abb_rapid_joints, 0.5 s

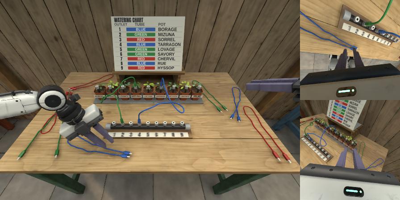R joints 42 98 -46 110 123 -33 -35, 514 -379 286, 70 45 -56, 54 -84 0, 24. L joints 82 60 -99 114 97 -62 77, 386 175 93, -6 -38 -92, 48 -82 31, 24. Torso joints 404. Base. Head 0 45. Camera 151 0 575, 70 0 -71, 0 -100 0
T_ROB_R: MoveAbsJ [41.9,98.2,-46.2,110.4,123.0,-32.8,-35.3], vmax, fine, tool0;
T_ROB_R: g_MoveTo 24.4;
T_ROB_L: MoveAbsJ [82.5,60.3,-99.5,114.0,97.4,-61.5,76.9], vmax, fine, tool0;
T_ROB_L: g_MoveTo 23.9;
Set_torso [404.0];
Set_base [0.0,0.0,0.0];
Set_head [0.1,45.4];

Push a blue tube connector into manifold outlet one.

T_ROB_R: MoveAbsJ [42.0,98.3,-46.0,110.4,122.9,-33.1,-35.0], vmax, fine, tool0;
T_ROB_L: MoveAbsJ [73.4,63.1,-97.5,106.9,115.0,-51.6,95.2], vmax, fine, tool0;
T_ROB_L: g_MoveTo 61.9;
Set_torso [402.4];
Set_base [-0.1,0.0,0.0];
